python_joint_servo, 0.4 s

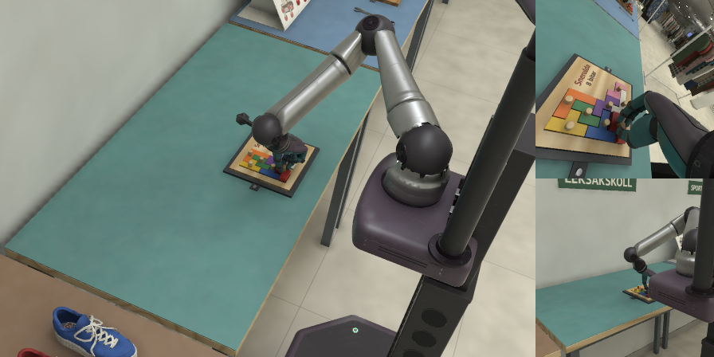R joints 52 78 61 115 -99 97 166, 403 -130 45, -3 -2 -100, -26 -96 3, 6, tips 14 35 124, 23 56 125, 6 56 125, -9 41 63, -21 40 57. Torso joints 799. Base. Camera 37 1152 1256, 22 -69 -69, -91 -39 11
arm.servo_j([0.910, 1.358, 1.073, 2.001, -1.726, 1.694, 2.901])
arm.gripper.move(0.006)
arm.move_thumb(0.014, 0.035, 0.124)
arm.move_index(0.023, 0.056, 0.125)
arm.move_middle(0.006, 0.056, 0.125)
arm.move_ring(-0.009, 0.041, 0.063)
arm.move_little(-0.021, 0.040, 0.057)
torso.move(0.799)
base.move(0.000, 0.000, 0.000)

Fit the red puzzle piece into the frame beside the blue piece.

arm.servo_j([0.904, 1.378, 1.057, 1.993, -1.745, 1.688, 2.909])
arm.gripper.move(0.004)
arm.move_thumb(0.014, 0.036, 0.124)
arm.move_index(0.023, 0.055, 0.125)
arm.move_middle(0.006, 0.055, 0.125)
arm.move_ring(-0.010, 0.041, 0.063)
